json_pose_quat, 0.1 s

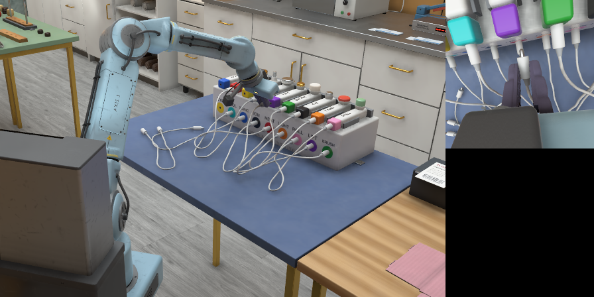R 617 -268 148, 44 -29 -85, -55 -84 1, 12. Camera -834 -489 706, 88 20 -44, 24 -97 2
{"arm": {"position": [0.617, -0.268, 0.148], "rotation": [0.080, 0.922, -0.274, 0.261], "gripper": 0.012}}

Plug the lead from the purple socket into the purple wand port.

{"arm": {"position": [0.630, -0.262, 0.137], "rotation": [0.079, 0.921, -0.274, 0.265], "gripper": 0.000}}
